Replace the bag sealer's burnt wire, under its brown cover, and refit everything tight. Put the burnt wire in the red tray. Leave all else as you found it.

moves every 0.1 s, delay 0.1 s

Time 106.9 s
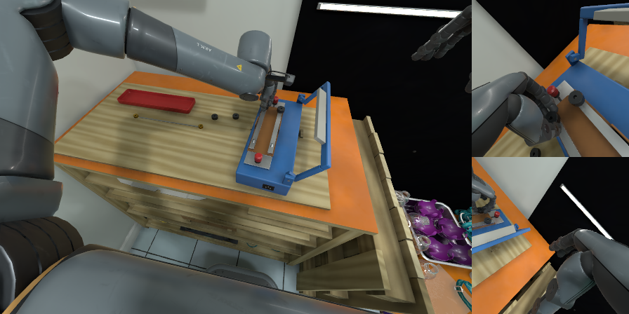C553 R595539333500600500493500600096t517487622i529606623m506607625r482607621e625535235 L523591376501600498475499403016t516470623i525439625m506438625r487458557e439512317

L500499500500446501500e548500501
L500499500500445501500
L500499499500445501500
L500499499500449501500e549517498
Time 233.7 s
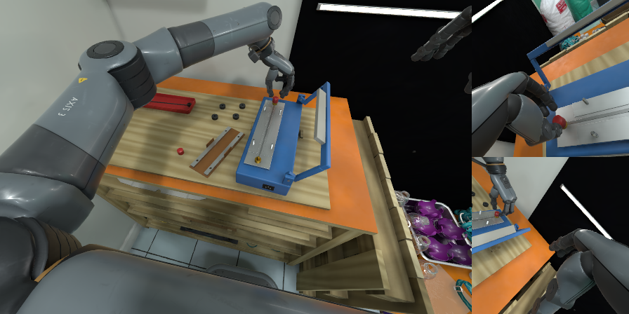C553 R595539333500600500493500600096t517487622i529606623m506607625r482607621e625535235 L533587387500600500400500496021t517472624i525435625m506434625r487460567e448539325

hold
Lt500494500i499506500m500505500
hold
Li499506500m500506500
Lt500495500i499506500m500506500
Lt500495500i499506500m500506500
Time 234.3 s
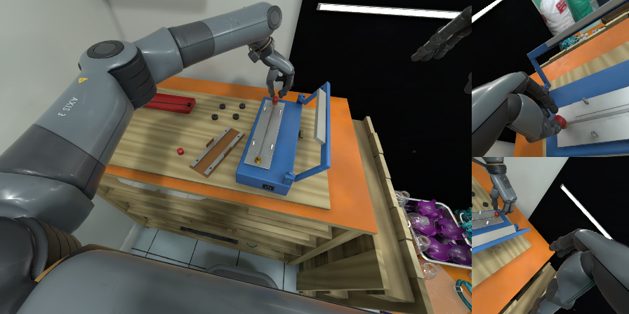C553 R595539333500600500493500600096t517487622i529606623m506607625r482607621e625535235 L533587387500600500400500496010t517466624i525441625m506440625r487460567e448539325

Lt500495500i499507500m500506500
Lt500495500m500506500
Lt500498499i500503499m500501499
L500501499t501488496i499507497m500506497r500500499
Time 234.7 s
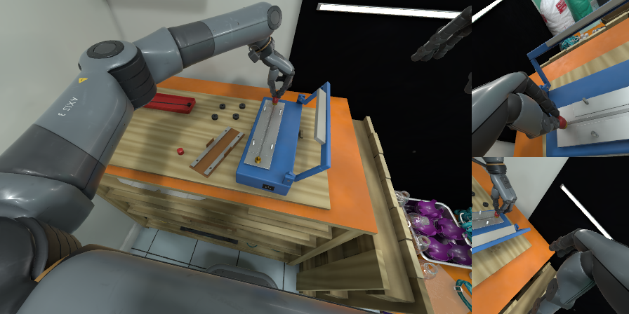C553 R595539333500600500493500600096t517487622i529606623m506607625r482607621e625535235 L533587387500600500400500496000t517461624i524447625m506448625r487460567e448539325

L500503499t503474488i499514493m500512493r500500497
L499507500t504470485i499516492m500514492
L499512500t504479491i499512495m500509496r500500497
L500516500t503485494i499511496m500505497r500500497
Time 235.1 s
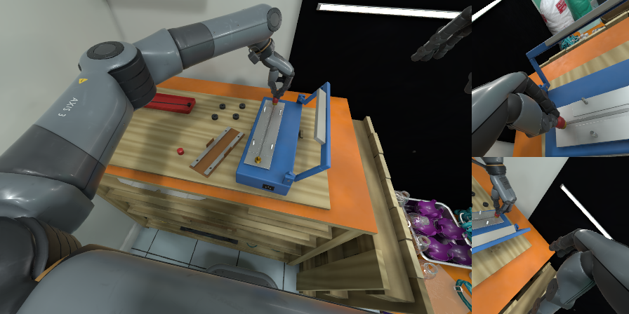C553 R595539333500600500493500600096t517487622i529606623m506607625r482607621e625535236 L533588387501600500400501496000t516456622i524449624m506451623r487460564e448540325

L500519501t502490497i499508498m500503499r500500497
L500521501t502496499i499506498m500501499r500499498
Li500505498r500499500
L500518502t502495499
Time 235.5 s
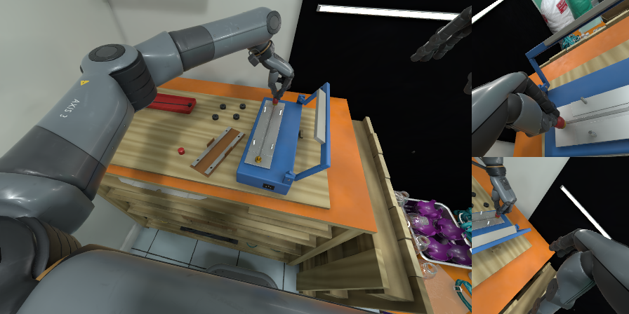C553 R595539333500600500493500600096t517487622i529606623m506607625r482607621e625536237 L534589388501600501400501495000t516456622i524449625m506449624r487459561e449540326

L499512502t502493498i500505498m500504499r500500501
L499505502t502492498r500500501
L499498501t502493498e500494500
L499495501t502494498i500503498m500502499
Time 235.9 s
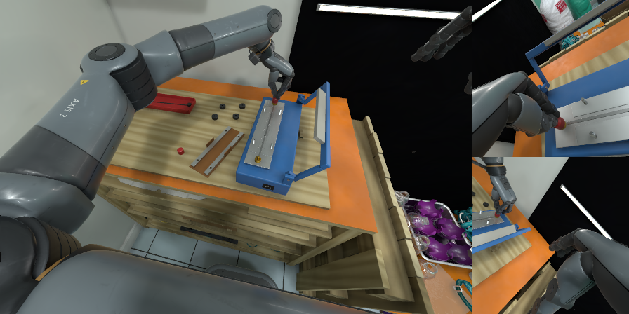C553 R595539333500600500493500600096t517487622i529606623m506607625r482607621e625536236 L533588387500600500400500496000t516458623i524450625m506450624r487459562e448539325

Lt502495499i500502499r500500501
L500497499t502494498
Lt501496499i500500499m500499500r500500499
L500500500t501498500i500499500m500499501r500500501
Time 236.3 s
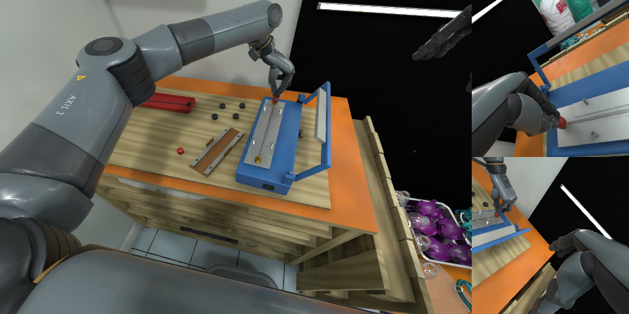C553 R595538333500600500493500600096t517487622i529606623m506607625r482607621e625535236 L533586387500600500400500496000t516459624i524450625m506451624r487459563e449538325

hold
Lt501499499i500498500r500501502
Li500497500r500501502
Lr500500502
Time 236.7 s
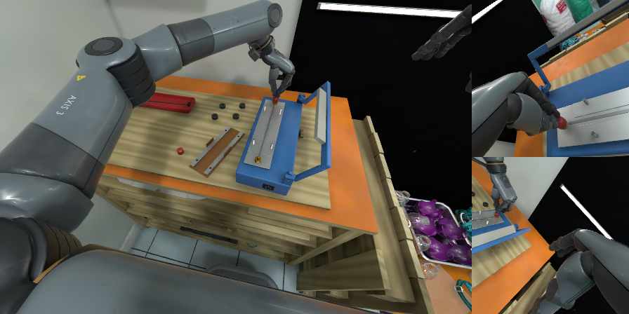C553 R595539333500600500493500600096t517487622i529606623m506607625r482607621e625535235 L533586387500600500400500496000t516460624i524450625m506450625r487460564e448538325

Lt501496499i500498500m500501499
Li500499500r500499500
Lr500500499
Lr500500498
Li500498500
Li500498500
L498497499t500498499i500496500m500499500
